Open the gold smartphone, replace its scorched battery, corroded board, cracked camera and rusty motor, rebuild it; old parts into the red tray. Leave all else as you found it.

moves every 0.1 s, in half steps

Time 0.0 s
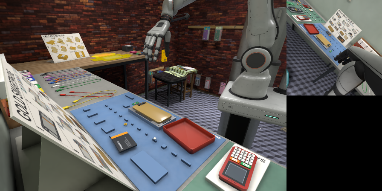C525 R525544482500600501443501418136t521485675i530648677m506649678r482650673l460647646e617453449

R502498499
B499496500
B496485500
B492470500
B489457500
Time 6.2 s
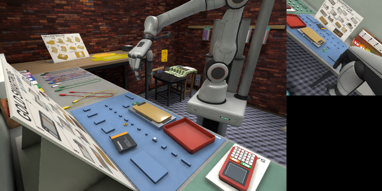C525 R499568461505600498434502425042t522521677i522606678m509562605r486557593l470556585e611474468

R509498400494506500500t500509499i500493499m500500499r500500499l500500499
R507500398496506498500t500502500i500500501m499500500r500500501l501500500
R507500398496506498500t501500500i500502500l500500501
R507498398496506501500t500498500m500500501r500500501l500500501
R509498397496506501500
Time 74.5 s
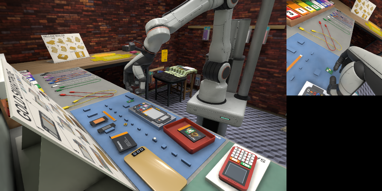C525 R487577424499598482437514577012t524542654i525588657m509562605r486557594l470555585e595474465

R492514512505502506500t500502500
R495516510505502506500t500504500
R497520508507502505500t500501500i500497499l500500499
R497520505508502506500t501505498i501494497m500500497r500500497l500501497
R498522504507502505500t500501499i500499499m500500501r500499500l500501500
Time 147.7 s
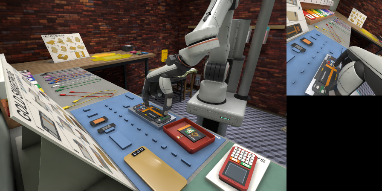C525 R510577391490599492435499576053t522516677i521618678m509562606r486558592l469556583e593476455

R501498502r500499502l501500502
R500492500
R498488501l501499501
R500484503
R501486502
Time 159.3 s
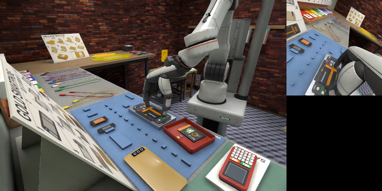C525 R509578391489599493438499578049t522517677i521612678m509562605r486557594l470555585e592476454

Rt501525497i503475496m500499495r500500496l501500496
Rt501528496i503471495r500500496l501501496
R500500500500500500500m500500495r500500496l501501496
R502496499503500503500m500500495r500500496l501501496
R502494499504500505500m500500496r500501496
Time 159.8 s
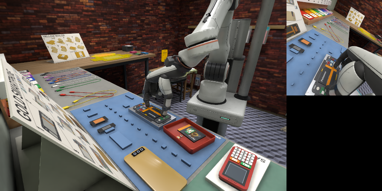C525 R510578391489599493438498578048t521518677i521612678m509561597r486557587l470557578e592476453

R502492499504500505500m500500496r500501496l500501497
R502492499504500505500m500500496r500501496l500501497
R500490500m500500496r500501496l500501497
R500488503499500498500m500501497l500501497
R498486504493500495500m500502498r499502498
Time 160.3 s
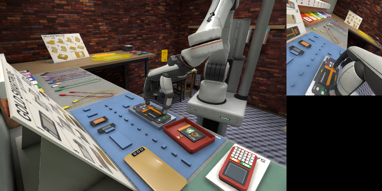C525 R510576391486599495438495578047t520518677i521611678m509561591r486558581l470558574e593476453

R498488504
R500492503497500497500m500502498r499502498l500501499
hold
hold
hold
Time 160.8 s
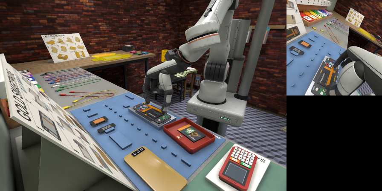C525 R510574391489599493438499578049t520518677i521611678m509564589r485561579l469560572e593476455

R501506502t502525497i502475496
R503512503t502522497i502477496
R501514504t502521498i502478497
R500510503t502520498i502480497
R501508502t502519498
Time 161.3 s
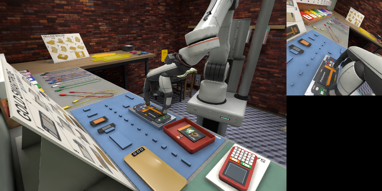C525 R510577391489599493438499578049t520518677i521611678m509564589r485561579l469560572e593476454

R501508502i502481497
R501508502t502518498
R501510502
R500514500
R500518500i502482497
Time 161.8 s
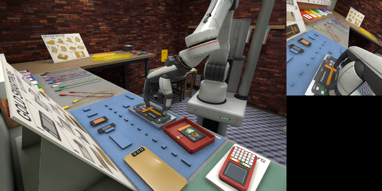C525 R510578391488599493438498578049t521518677i521612678m509564589r485561579l469560572e593476454

R501522502t502517498
R501526502
hold
R501522502
R501514502
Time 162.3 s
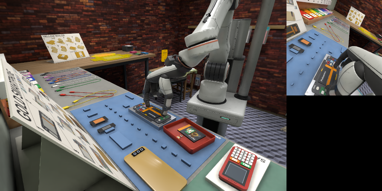C525 R510578391489599492438499578049t521518676i521612678m509564589r485561579l469560572e593476454

R501506502
R500500500
R500494500
hold
hold
Rt501515499i501484498m500499501r500500501l501499501
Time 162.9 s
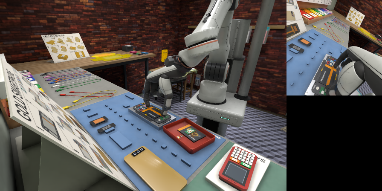C525 R510578391489599493438499578049t521518676i522612678m509564589r485561579l469560572e593476454

Rt501508500i501492500m500498507r500500504l502497504
Rt501500500i500502500m500501510r500497512l501497506
Rt500497500i500505500m500499513r500499508l501497511
Ri500506500m500499510r500499504
Rt500497500i500504500r500500503
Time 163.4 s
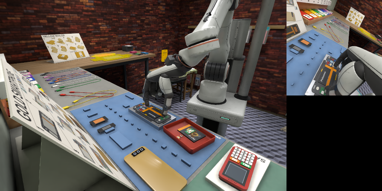C525 R510577391489599493438499578053t521516677i521618678m509562604r486558589l470555584e593476454

Rt500499500i500501500
Rr500500503
R501496502r500499502
R501492502
R500488503r500499501
